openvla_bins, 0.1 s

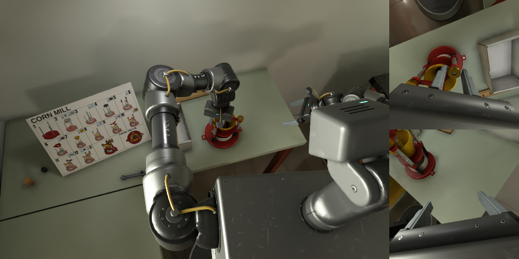R 434 -72 1197, -58 15 80, 44 -77 46, 108. L 93 -26 1121, -3 50 87, -96 -26 12, 35. Base. Camera 1128, 2 -50 -87

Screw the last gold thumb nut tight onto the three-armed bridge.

128 128 128 128 128 128 250 128 128 128 128 128 128 81 128 128 128
